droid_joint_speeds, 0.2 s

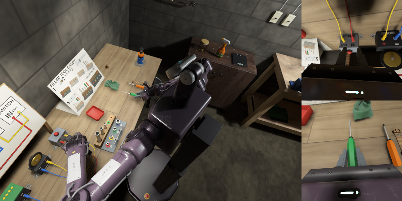R joints 41 76 -91 124 9 -30 -112, 447 -193 52, 70 31 -65, 40 -92 0, 23. L joints 27 102 -55 130 -25 -31 115, 448 393 138, 64 10 -76, -15 99 1, 27. Torso joints 796. Base. Camera -71 460 1100, 31 -53 -79, -76 -63 13

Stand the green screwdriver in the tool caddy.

[0.01, 0.03, 0.02, 0.03, -0.03, -0.01, 0.02, 1.00, 0.00, 0.00, 0.00, 0.00, 0.00, 0.00, 0.00, 0.76, 0.000, 0.000, 0.000, 0.00]
